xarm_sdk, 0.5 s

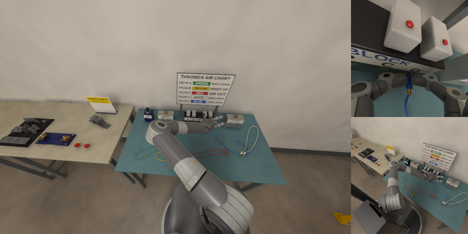R 724 -78 57, 70 -32 -64, 2 -89 46, 5, tips 0 -16 158, 30 126 155, 0 13 162, -30 125 157. Base. Head 6 49. Camera 17 165 916, 66 7 -75, 10 -99 0
arm.set_servo_cartesian([723.8, -78.5, 57.0, 144.2, -37.5, 25.0])
arm.set_gripper_position(30)
arm.move_thumb(0.0, -16.2, 157.9)
arm.move_index(30.3, 126.3, 155.3)
arm.move_middle(0.0, 12.6, 161.6)
arm.move_ring(-30.3, 124.9, 156.8)
base.move(0.0, 0.0, 0.0)
head.move(5.9, 48.7)

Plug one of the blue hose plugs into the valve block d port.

arm.set_servo_cartesian([716.3, -82.2, 50.0, 142.8, -39.7, 26.8])
arm.set_gripper_position(76)
arm.move_thumb(0.0, -21.0, 157.9)
arm.move_index(30.3, 126.6, 155.1)
arm.move_middle(0.0, 17.4, 161.7)
base.move(-0.1, 0.0, 0.0)
head.move(5.7, 48.7)
